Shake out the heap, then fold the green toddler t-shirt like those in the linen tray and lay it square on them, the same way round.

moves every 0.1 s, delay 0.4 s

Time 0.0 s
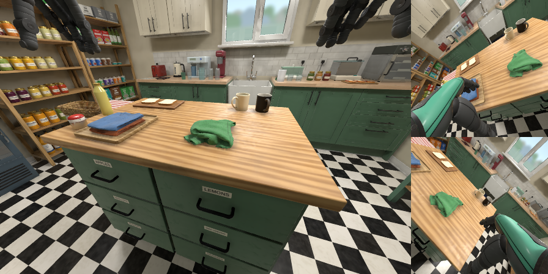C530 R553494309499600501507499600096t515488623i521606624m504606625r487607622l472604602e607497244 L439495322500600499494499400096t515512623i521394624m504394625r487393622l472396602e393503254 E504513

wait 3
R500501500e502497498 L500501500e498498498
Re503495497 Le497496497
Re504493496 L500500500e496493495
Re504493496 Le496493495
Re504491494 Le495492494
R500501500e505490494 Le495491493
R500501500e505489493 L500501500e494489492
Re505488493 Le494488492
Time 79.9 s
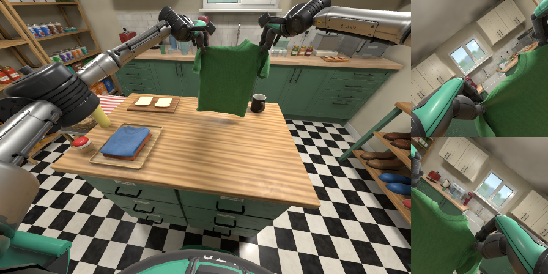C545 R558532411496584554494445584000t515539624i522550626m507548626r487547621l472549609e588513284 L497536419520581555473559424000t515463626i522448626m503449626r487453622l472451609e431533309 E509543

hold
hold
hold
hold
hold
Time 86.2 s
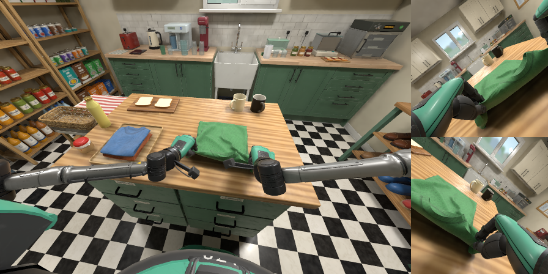C545 R546616326507597524528475593000t515539624i522550626m507548626r487547621l472549609e609536273 L486616341516589542467545417000t515463626i522448626m503449626r487453622l472451609e391563275 E509543

L500503497e500498502
hold
hold
hold
hold
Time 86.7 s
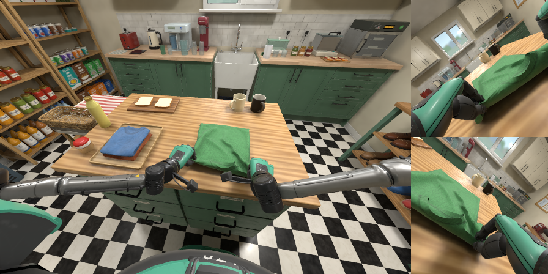C545 R545621320508597523530476592000t516539624i522550626m507548626r487547621l472549609e608539275 L485621335516590541467544416000t515463626i522448626m503449626r487453622l472451609e390564273 E509543

R500500500
hold
hold
hold
hold
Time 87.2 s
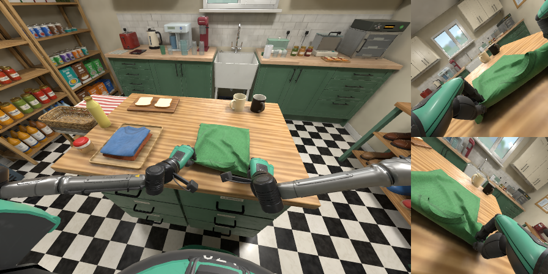C545 R545621320508597523530476592000t516539624i522550626m507548626r487547621l472549609e608539275 L485621336516590541467544416000t515463626i522448626m503449626r487453622l472451609e390564274 E509543

R500501497499502501500 L499500496
R500502493 L498501492499500501500
R499503490498503501500 L497503488498500501500
R499503489497503501500 L497503486498500501500
R499503489497503501500 L497503487
R500502491498503501500 L497502490499500501500
L499501494
L500500497
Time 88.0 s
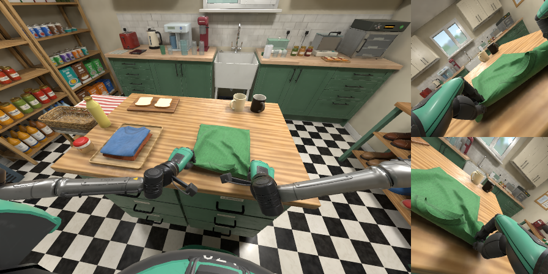C545 R545622317507598520534479592000t516539624i522550626m507548626r487547621l472549609e608540275 L484622331515591539467542416000t515463626i522448626m503449626r487453622l472451609e389563272 E509543

hold
L500500500
hold
hold
hold
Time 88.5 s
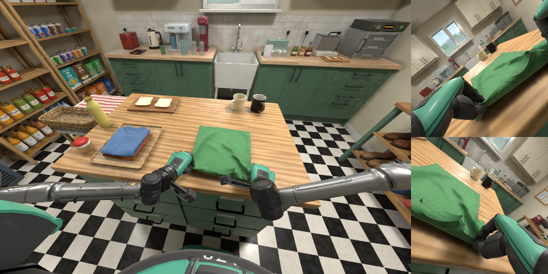C545 R545623314507598518537481591000t516539624i522550626m507548626r487547621l472549609e608541275 L484623328515591538466541415000t515463626i522448626m503449626r487453622l472451609e388563271 E509543

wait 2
Rt504532484i497482491m498490494r500501500l500501501 Lt504463482i497520491m502509495r500499500l500499500
Rt502517492i499494497m497500497r500508501l498508502 Lt502479491i498508497m501499498r500492500l499493501
Rt500494499i499512500m498513499r500518501l499517501 Lt500503497i499490499m501485500r499483501l499482501
Rt499482501i499519500m497520500r500521501l500525500 Lt500516499i499482499m500482500r500482500l500480500
Rt499479501i499519499m498516500r501513500l502517499 Lt500519500i500481499m500483500r501488500
Rt499485501m499513500r500509499 Lt500515500i500487499m500491499r501492499l501492499
Rt500496500i500504500m499505500r500505499 Lt500505500i500496500m500497500r500494500l501495500
Rm500503500 Lt499500500r500495500
Lt500499500
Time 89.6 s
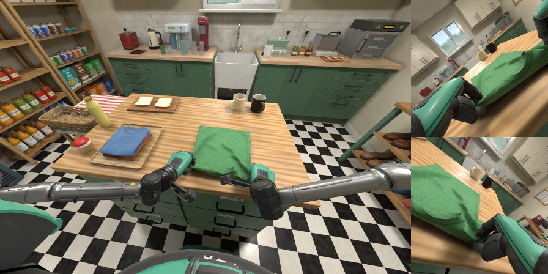C545 R545623314507598518537481591019t515530624i521564626m505564626r487565622l471570610e608541275 L484623328515591538466541415020t515470624i521436625m504433626r487436622l471432610e389563271 E509543

Lt500499500i500501500m500501500
hold
hold
hold
hold
R500500498 L500500499499500500500
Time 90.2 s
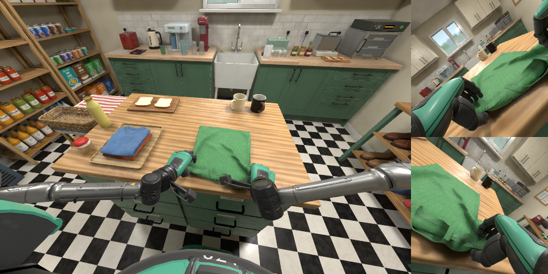C545 R545623314507598518537481591035t515522625i521571625m504572625r487572621l472574609e608541275 L484623328515591538466541415035t515478624i521429625m504429625r487428622l473426610e389563271 E509543

R500499495499499500500 L499500496498500500500
R499499491497500500500 L499500492497500501500
R498499488496501501500 L499499487494500502500
R498499486495501502500 L498499484491500503500
R499499485495501502500 L497498483490500504500
R498498484494500502500 L498498482489500505500
R498497484493500503500 L498497482489500505500
R498494485493500503500 L498494483489501505500
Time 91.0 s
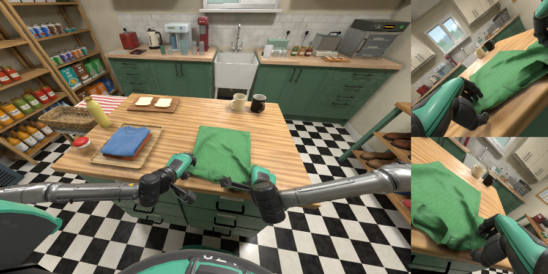C545 R544623310505599513538486592035t515522625i521571625m504572625r487572621l472574609e609541274 L483623323513594530466533412034t515478624i521429625m504429625r487428622l473426610e388562271 E509543

R499491487494500502500 L498490485488501505500
R499490489496500502500 L499489489490500504500
R499493494498500501500 L499494494494500503500
L500498498
hold
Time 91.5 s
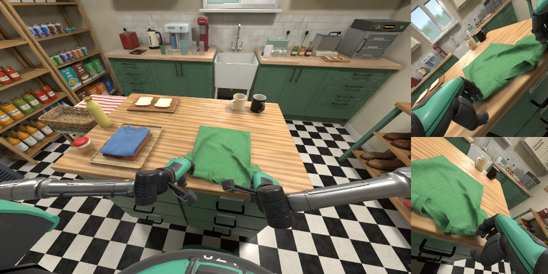C545 R543621302501600502538498592035t515522625i521571625m504572625r487572621l472574609e611539271 L482621314505599511463512408034t515478624i521429625m504429625r487428622l473426610e387559272 E509543

hold
R502491505500498500500t500501500i500499500m500499500r500499500l500499500 L499490504500501500500t500498500i500501500r500501500l500501500
R505480510500496500500 L497480509501502500500t500494499i500503499m500502499
R507470515501495500500 L496471515501503500500t500498500i500501500m500501500
R509466518501493500500 L495468518501504499500t500501500
